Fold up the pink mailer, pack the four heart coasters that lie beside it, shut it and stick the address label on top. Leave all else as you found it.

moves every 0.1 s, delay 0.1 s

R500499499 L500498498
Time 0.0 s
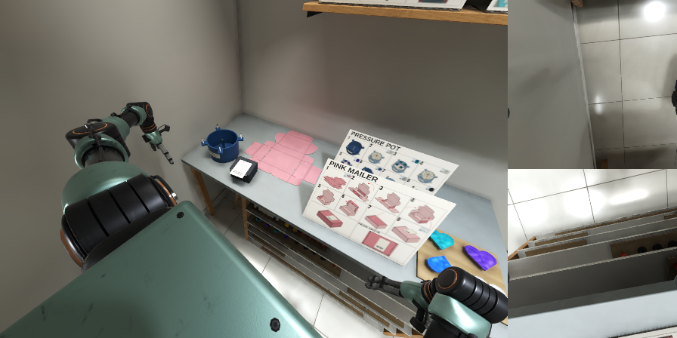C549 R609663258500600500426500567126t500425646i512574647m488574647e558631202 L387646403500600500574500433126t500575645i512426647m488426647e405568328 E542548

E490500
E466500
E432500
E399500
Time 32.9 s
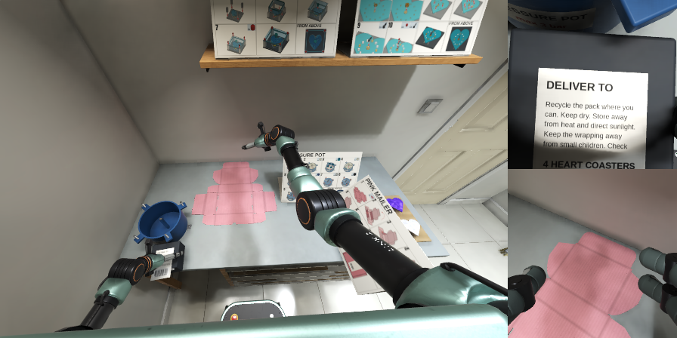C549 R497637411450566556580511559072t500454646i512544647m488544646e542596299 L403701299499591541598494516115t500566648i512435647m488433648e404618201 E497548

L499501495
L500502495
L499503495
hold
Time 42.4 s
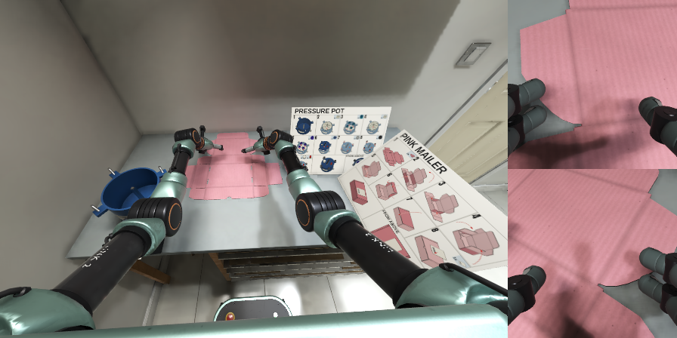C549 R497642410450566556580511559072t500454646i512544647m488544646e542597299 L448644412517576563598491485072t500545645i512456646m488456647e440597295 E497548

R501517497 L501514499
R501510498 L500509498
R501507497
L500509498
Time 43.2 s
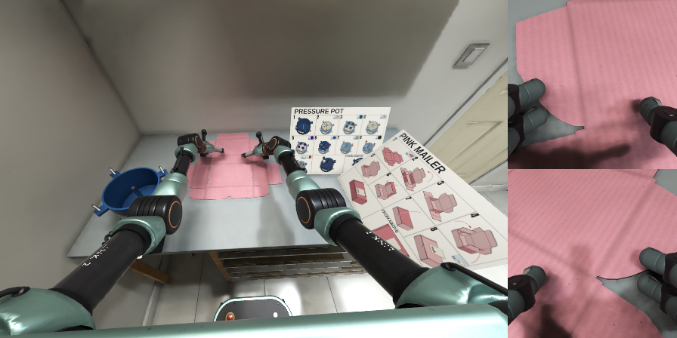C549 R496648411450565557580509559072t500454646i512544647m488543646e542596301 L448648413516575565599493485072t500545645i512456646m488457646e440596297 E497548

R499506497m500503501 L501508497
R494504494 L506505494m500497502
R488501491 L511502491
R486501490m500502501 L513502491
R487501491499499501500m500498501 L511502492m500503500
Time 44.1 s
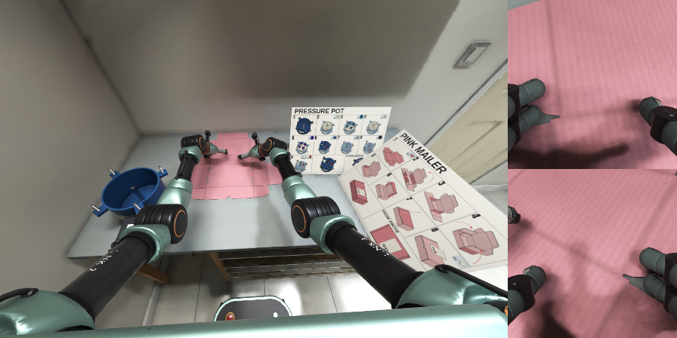C549 R492648405449566555578509561074t500454646i512544647m488547647e539602295 L453647409517575564598492484074t500545645i512456646m488452647e444603291 E497548

R510502477495491497500m500495500 L509502488498505499500m500506500
R512502474494489496500 L511502487498505499500m500506500
R516502473494488495500 L514502486498506499500
R518502472495488495500 L516502485498506499500
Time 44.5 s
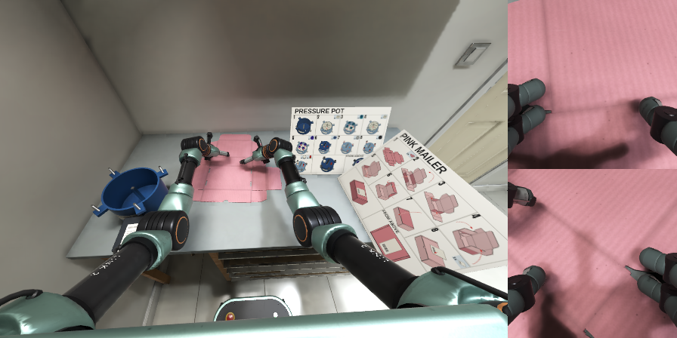C549 R495648398447571546572509569072t500454646i512544647m488543647e541605292 L456647405521576562597492478072t500545645i512456646m488455647e444605289 E497548

R519502474496490496500m500499500 L517502483499508499500m500504500
R518502476497492497500 L516502480499510499500
R517502478497494499500m500501500 L515502478499513499500
R517502479498496500500 L514502477499514499500
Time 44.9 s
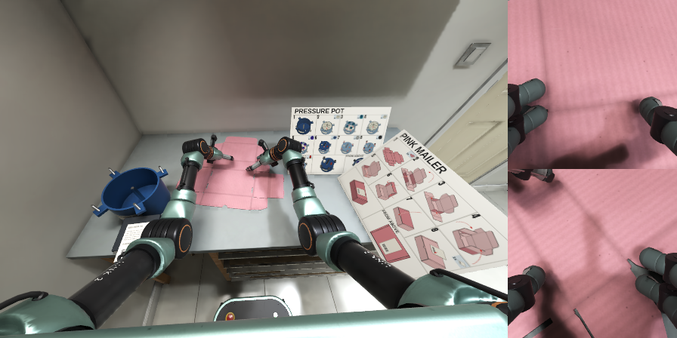C549 R502648388445576536562508578071t500454646i512544647m488542647e545610288 L462647399527576559594492467072t500545645i512456646m488457647e446609285 E497548

R517502480499497500500 L513502476499515500500
R516502480499497500500m500501500 L512503473499516500500m500503500
R514502480m500502500 L509502470499517499500
R512502480498498500500 L506502466499517499500
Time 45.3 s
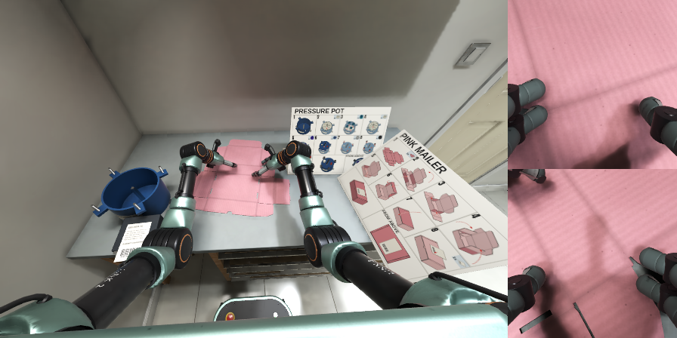C549 R508648380444576532557508582072t500454646i512544647m488543647e549616283 L468648390538576552585492448072t500546645i512456646m488456647e446613280 E497548

R510502477499498501500 L504502463499516499500m500502500
R508502474500498502500m500501500 L502502460500514498500
R508502471500499502500 L502502458501512496500
R508502469500499503500 L502502456501511496500
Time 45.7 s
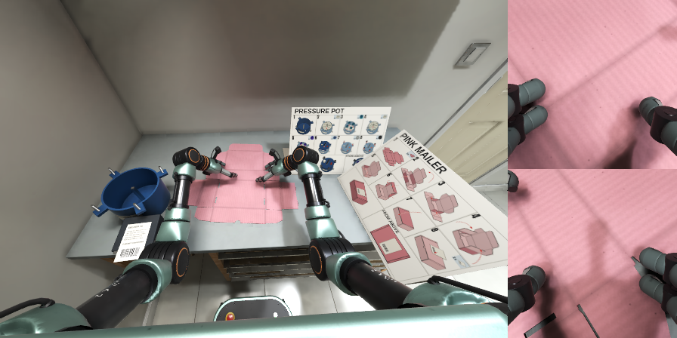C549 R512648372442575531555508583073t500454646i512544647m488545646e552620276 L470648376549576543572492431072t500546645i512456646m488457647e444619273 E497548

R508502468 L504502458502508495500m500501500
R509502467500500503500m500498500 L505502458502505494500
R508502469500500503500 L506502462502503494500
R508502470500500503500 L506502464502503495500
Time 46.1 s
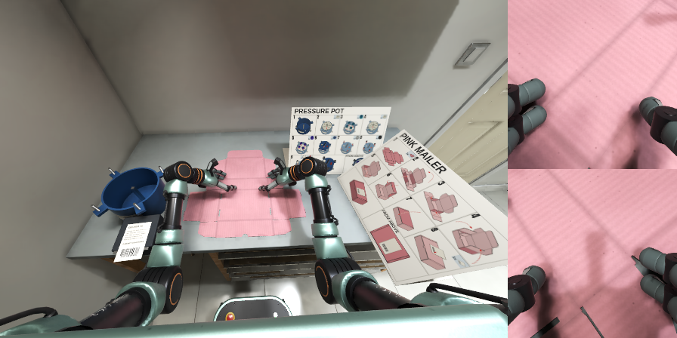C549 R515648360439573532554508584073t500454646i512544647m488546646e555626265 L472647360559570540563491423072t500546645i512456646m488456646e441626259 E497548

R507502473500501503500m500498501 L505502468501503496500
R506502476500501503500 L504502473501502496500
R505502480m500497501 L503502478500502496500
R504501483499500502500 L502501481500502497500m500504500
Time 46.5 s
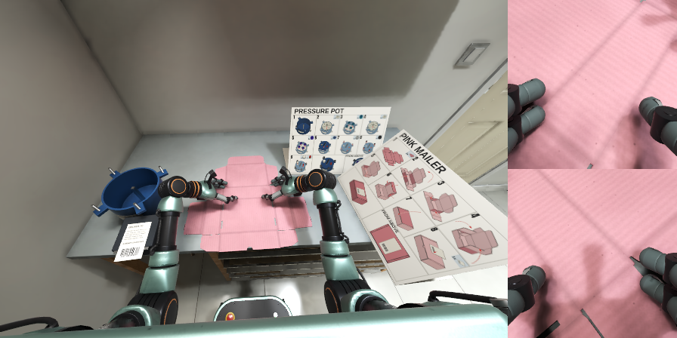C549 R518648350437569535554508583074t500454646i512544647m488546647e560630253 L474647347564564541560491421073t500546645i512456646m488455646e440631245 E497548

R506491491501499501500 L499495488
R508481499504497500500t500502498i500497496m500499500 L495488494
R508480506513490496500t500508491i500488484m500501499 L496485489501501498500
R507488508520484493500t500511487m500502500 L499488477503502497500m500499500
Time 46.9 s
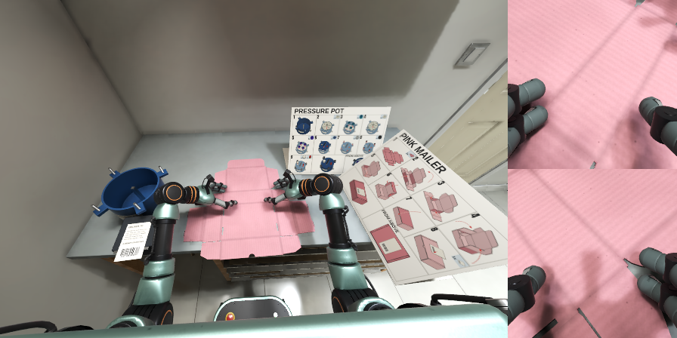C549 R521643347435567536552504586069t500456645i512541644m488544647e564630252 L473644343566563540559490420071t500546645i512456646m488458646e437631242 E497548

R506493508525481491500t500511487i500495492m500502500 L503493467503502496500m500498500
R506493507526480491500t500507491i500497496 L505496464504502497500
R505494508525480490500t500505501i500498501m500493500 L506499464504502497500
R505494509525480490500t500492507i500499499m500498499 L507500465504503497500
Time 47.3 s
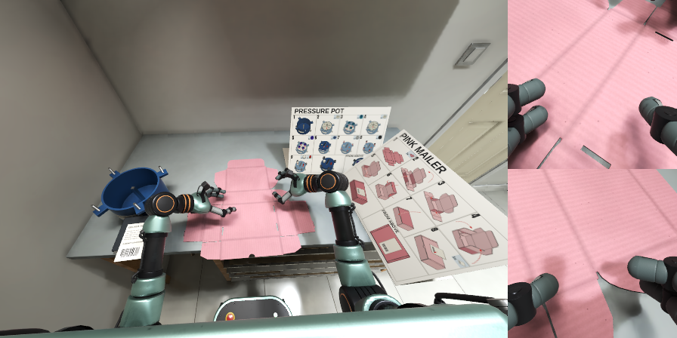C549 R523640351433563540529472592053t500468631i512532632m488545647e568630253 L474642332570559541556491418072t500546645i512456646m488457646e436632232 E497548

R505494509526481490500t500495502i500499499m500491488 L507500465504503496500
R505495508526481490500t500498497m500490484 L506500464504503496500
R505495508526481490500t500503494m500491487 L506500463504502497500
R505496508527480490500t500503496m500498494 L506500464504502497500
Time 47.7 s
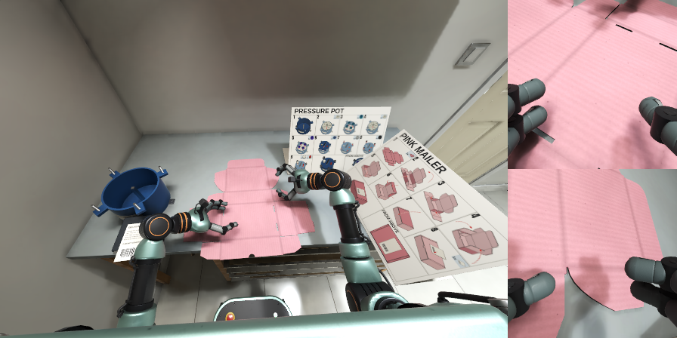C549 R525638355431558543498439579050t500465634i512530631m488534637e572629254 L477642318574553542553493416072t500546645i512456646m488456646e434631216 E497548

R505497508527481489500m500498498 L507500464504503496500
R504497507526482489500t500501499 L506500465504503496500
R504498507526482489500t500502503i500497499m500495499 L506500464504502497500
R505499506527481489500t500509499i500491497m500491497 L506499463504502497500
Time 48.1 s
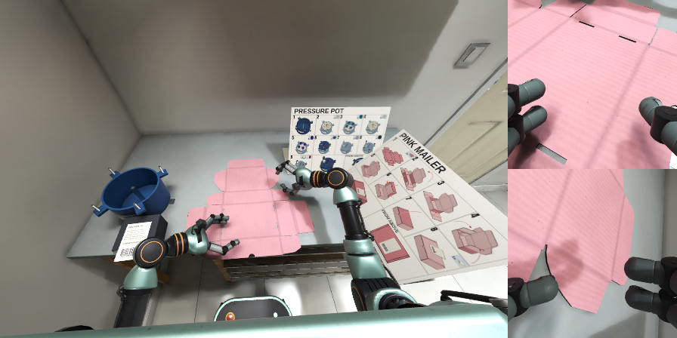C549 R527637358427552544470417547045t500468629i512530631m488530631e575628256 L480642303577547542550496414072t500546645i512456646m488456646e433626200 E497548

R505499506527482490500t500499500i500499500m500499500 L506499464504503497500
R505500507527482490500t500498499i500504501m500504501 L506500465504503497500
R505501507527482489500 L506502465503502496500
R505502506527483490500 L505503467503502497500
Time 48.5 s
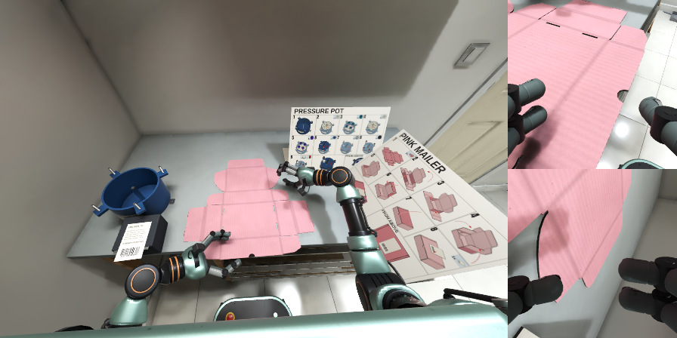C549 R529637362422546543450413503040t500470630i512527630m488527630e578626259 L482642288581541542547499412072t500546645i512456646m488456646e432618184 E497548

R505508507522487492500m500501500 L504507472502502498500
R505514509515491494500 L502510480501501499500
R503511506508495497500 L501508489
R501504502 L500504496
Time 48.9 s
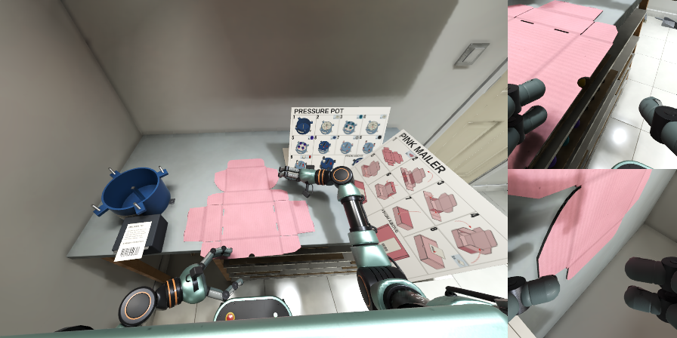C549 R531641366419542541443425466044t500469630i512530630m488530631e579625263 L484645277583538542545500411072t500546645i512456646m488456646e433609174 E497548

hold
hold
hold
hold
hold
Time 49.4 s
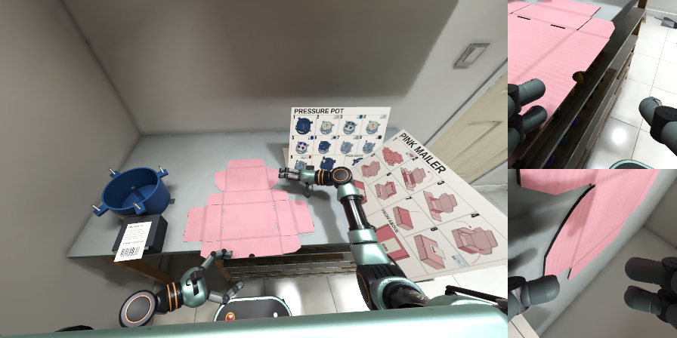C549 R531641366419542541443426464044t500469630i512530630m488530631e579625263 L484646276583537542545500411072t500546645i512456646m488456646e433609174 E497548

L499499500
hold
hold
hold
R497501502 L500504500
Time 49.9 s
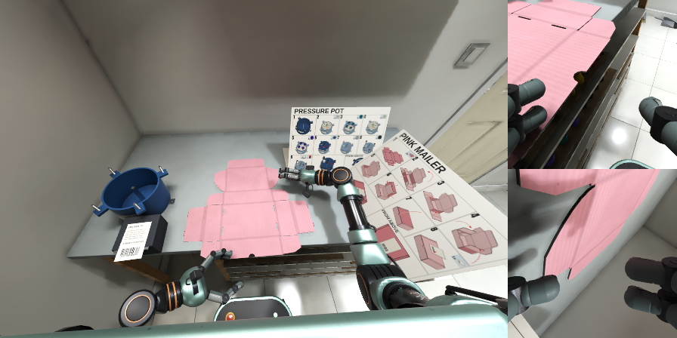C549 R531641366419542541443426464044t500469630i512530630m488530631e579625263 L484646276583537542545500411072t500546645i512456646m488456646e433609174 E497548

R495502505500499499500 L499509502500499500500
R493502507500498499500 L498512503
R493502507 L498511502501498500500
R493501505 L499508500
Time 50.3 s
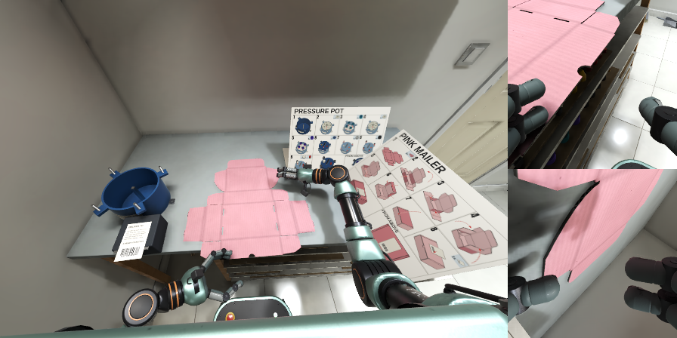C549 R529643368419542540444426463044t500469630i512530630m488530631e576624266 L483649278582537543547501412071t500546645i512456646m488459646e433610175 E497548

R492501502 Lm500496501
R487499502
R482499504 L499502499m500495501
R478499505
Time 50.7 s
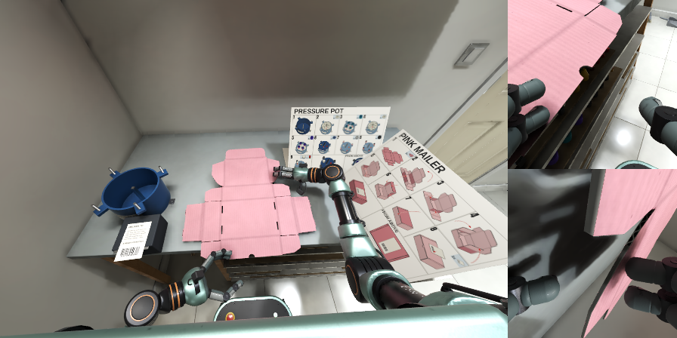C549 R525643370419542540444426463044t500469630i512530630m488530631e574624267 L483650278582537544547501412071t500546645i512456646m488458647e434610175 E497548

R476499506 Lm500494500
R477496506501499500500
R482492506503498500500 L499501500m500493500
R489493504 L499494500
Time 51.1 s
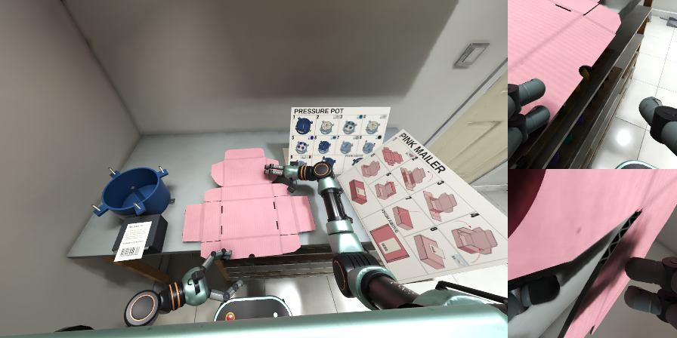C549 R515642373418542539444427461044t500469630i512530630m488530631e565624271 L483650278582537544547501412071t500546645i512456646m488459647e434610175 E497548

L499487502m500492500
L499485509499500500500m500493500
L499485517m500500499
L498487529m500504500
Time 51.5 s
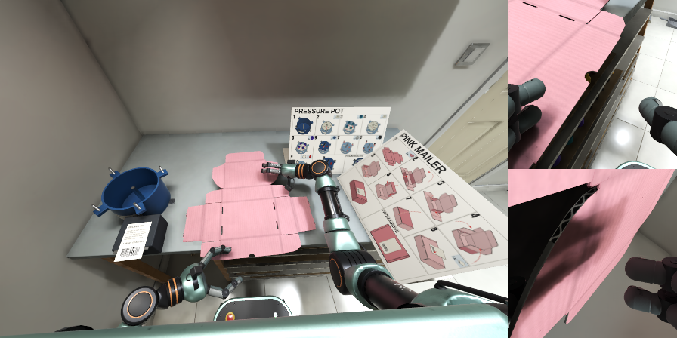C549 R514641373418541539444427461044t500468630i512530630m488530631e564624271 L483646281582537544547500412075t500546645i512456646m488451647e433611175 E497548

Rt500501500 L498490536
L498501530
L499511518
Rt500501499 L499518508
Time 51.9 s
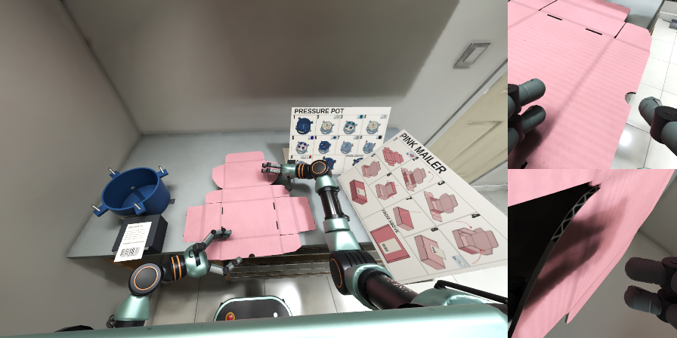C549 R514641373418541539444427461044t500469630i512530630m488530631e564624270 L482644293582537544547500412073t500545645i512456646m488455647e432620187 E497548

L500519503
L500514500
hold
hold
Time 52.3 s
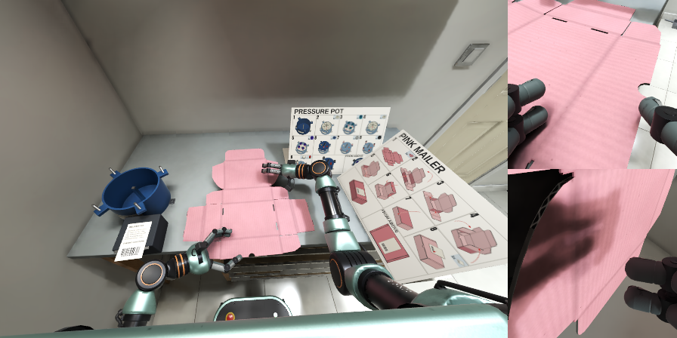C549 R514641373418541539444427461044t500469629i512530630m488530631e564624271 L482649295582536545547502412072t500545645i512456646m488457646e434621190 E497548

R500499500
R500497499501499499500 Lm500498501
R499490496506495499500
R499482491511491499500 Lm500497501
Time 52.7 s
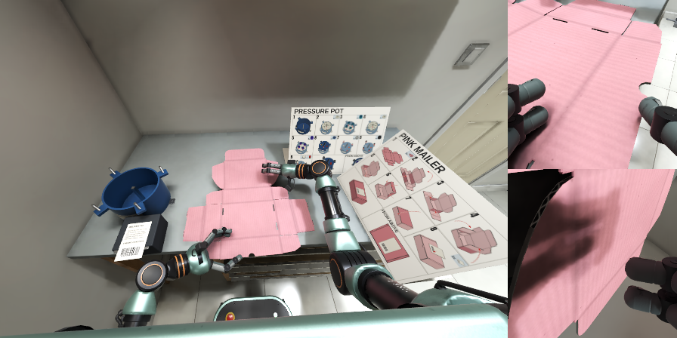C549 R514641373418541539444428459044t500469629i512530630m488530631e564624271 L482649295582536545547503412072t500545645i512456646m488457646e434621190 E497548

R501473484513487500500
R502468477513483500500t500501500
R504467471511481501500 Lm500496502
R505468467509482502500
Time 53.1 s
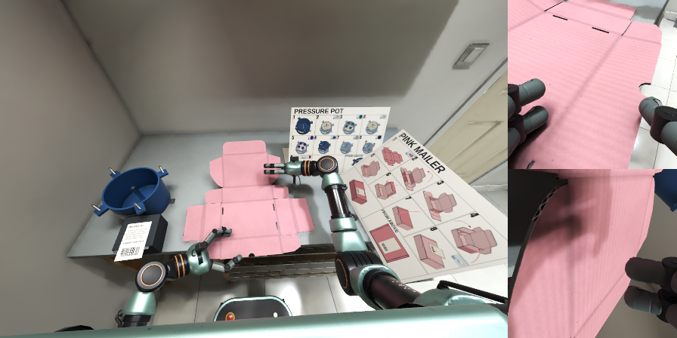C549 R514629365411535529455437436045t500468630i512530630m488530631e568624271 L482648295582536545547504412072t500546645i512456646m488457646e434621190 E497548

R506472464508483502500t500503499 Lm500495502
R506477463507484502500
R506481460507486502500 Lm500494501
R506486458508488503500 L500509499
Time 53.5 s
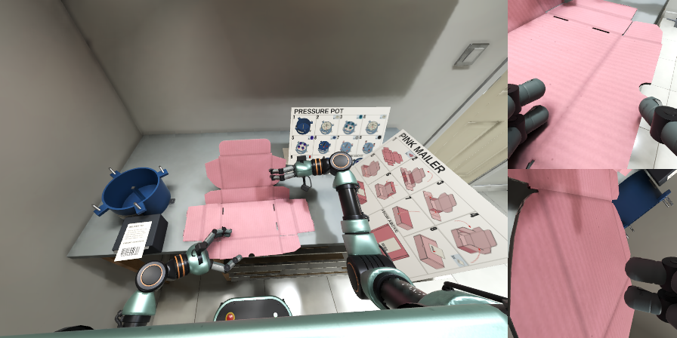C549 R517618350405531511473445421045t500468630i512530630m488530631e575624269 L482648295582536546547504412072t500546645i512456646m488458647e434621190 E497548

R506492457508489503500
R505498457508489502500 Lm500493501
R505503456508489502500
R505508457508491501500
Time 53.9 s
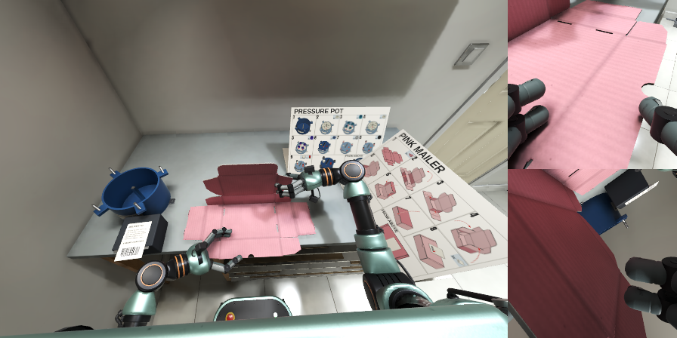C549 R519616332404527499488454412044t500469629i512530630m488530631e582625259 L482649295582536545547503412072t500546645i512456646m488458647e433621190 E497548

R505514458507493501500 Lm500492500
R505519460506495501500t500502500
R504521466505496501500 Lm500491500
R503521472504497500500
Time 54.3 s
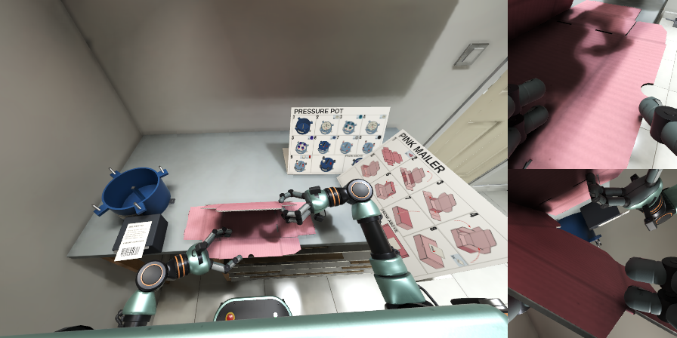C549 R521623313404526493497464407043t500470630i512530630m488530631e591625241 L482649295582536545547503412072t500546645i512456646m488457646e433621190 E497548

R501521477
R501519482501499500500
R500513490 Lm500491501
R500504499t500501500m500497499
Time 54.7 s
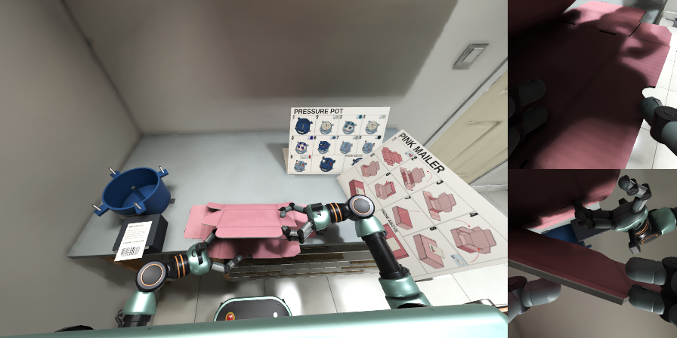C549 R522629306404526492499469405045t500470629i512530630m488533632e593625234 L482649295582536545547503412072t500546645i512456646m488456646e433621190 E497548

R498489515495501499500m500495498
R497477529494502499500m500494498
R495471542493503500500t500500501
R494473549491505500500m500495498 L499506501
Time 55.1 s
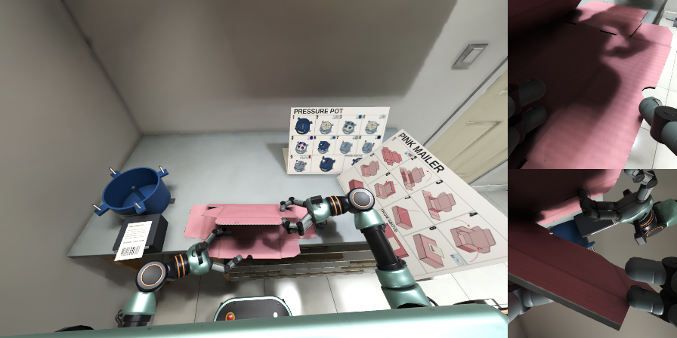C549 R521622315404526493497464407042t500470629i512530630m488529630e590626244 L482649295582536545547503412072t500546645i512456646m488456647e433621190 E497548

R493478553490507499500m500499500 L499496501
R493485554490510498500m500502500 L499485501t500496496i500504494m500500495
R493492550491511498500t500499500m500502501 L500479502498499499500t500492491i500512484m500510488
R498498541492510499500 L500482501t500489486m500512489
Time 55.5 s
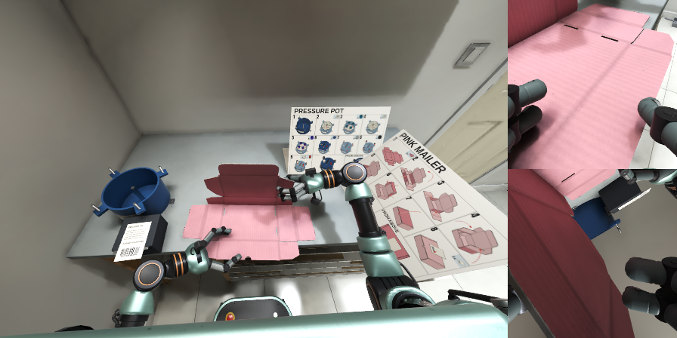C549 R519615335404528500486452414043t500470629i512530630m488529630e582625260 L482644295581537544548501412063t500541642i512463640m488458642e433621189 E497548

R516499531494508499500 L500483500i500503493m500507493
R535497524496506499500 L500483501t500499497i500501497m500505493
R543496517498504499500 L500484502t500502501m500504495
R539496511499503499500 L500487501t500501500
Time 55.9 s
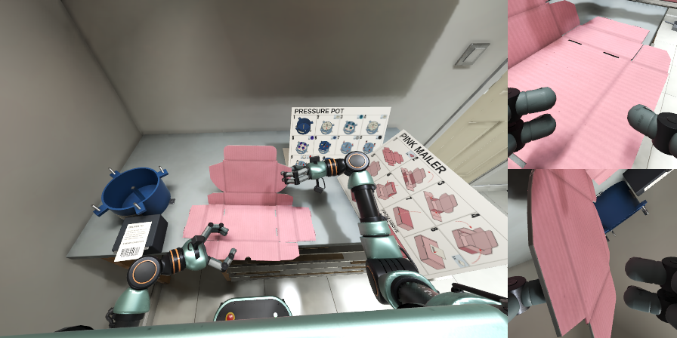C549 R528615346404529506478446418044t500469629i512530630m488530631e585622266 L482638296581537545548500412050t500534633i512468631m488467633e432621190 E497548

R522497504 L500492500t500497497
R508498500 Lt500498500i500502499m500502499
Lt500499500i500500501m500500499
R499499499 Lt500499498i500500501
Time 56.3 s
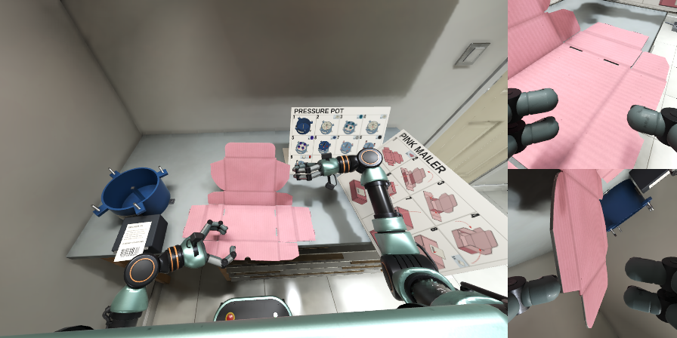C549 R536614348405530508476446419044t500469629i512530630m488530631e593618267 L482636296581537545548500412047t500533632i512469630m488469630e430622191 E497548

Li500499500m500499500 B499500500
B492500498
B480501496
B465502493
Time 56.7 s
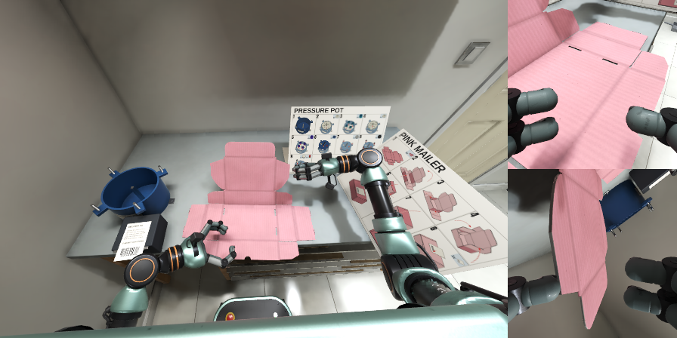C549 R535614347405530508476446419044t500469629i512530630m488530631e593617265 L482636295581537544548500412046t500532629i512469630m488469630e430622189 E497548

B452504490
L499498495 B442505488
L499499497500500500500 B437506488
B436505488
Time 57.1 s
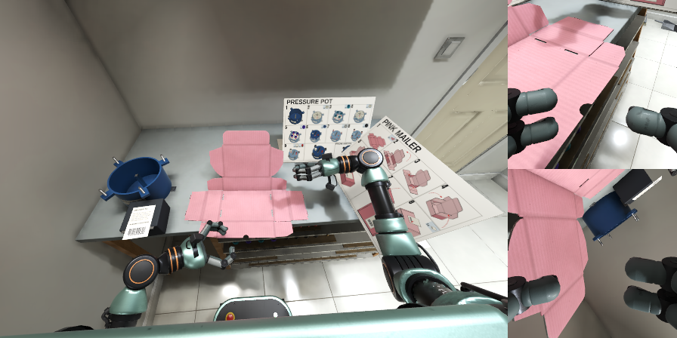C549 R536614348405530508476446419044t500469629i512530630m488530631e594618267 L482636296581537544548500412046t500532629i512468630m488469630e430622191 E497548

B440505488
B447504488
B458504491
B470502494
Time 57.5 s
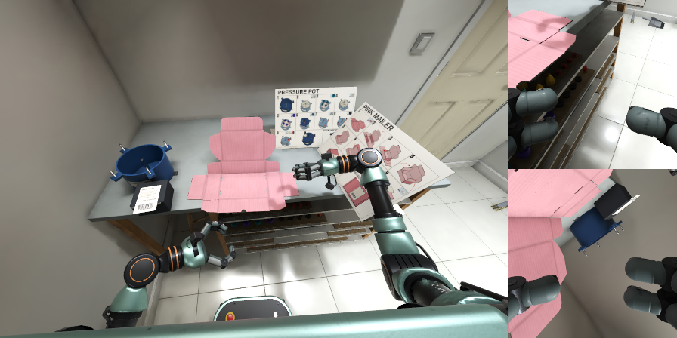C549 R535614349405530508476446419044t500469629i512530630m488530631e593618271 L482636297581537545548500412046t500532629i512468630m488469630e430622195 E497548

B485501497
hold
hold
hold
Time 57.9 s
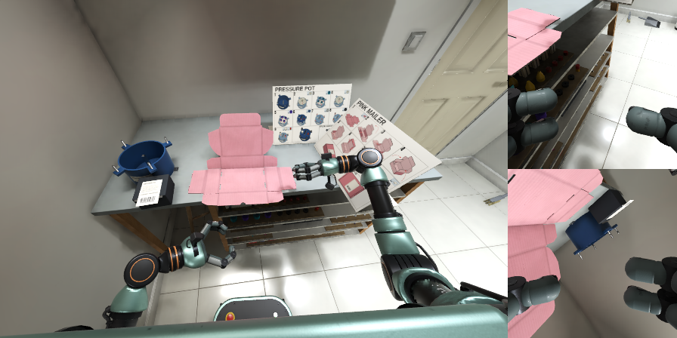C549 R535614349405530508476446419044t500469629i512530630m488530631e593618267 L482636297581537545548500412046t500532629i512468630m488469630e430622192 E497548

hold
hold
hold
hold
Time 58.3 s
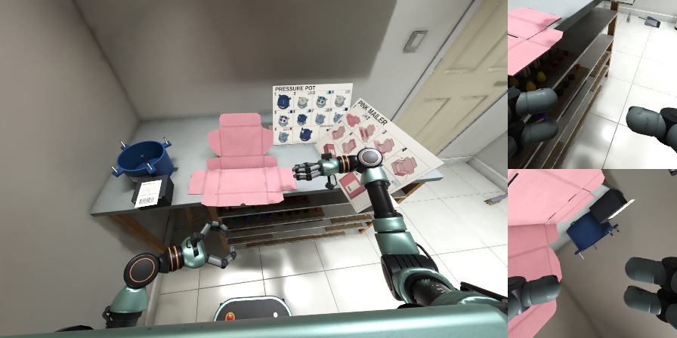C549 R535614348405530508476446419044t500469629i512530630m488530631e593618267 L482636296581537544548500412046t500532629i512468630m488469630e430622191 E497548

hold
hold
hold
R494503497493504502500t500497502i500505504m500506504 L500500509505504503500t500493500i500505500m500505500
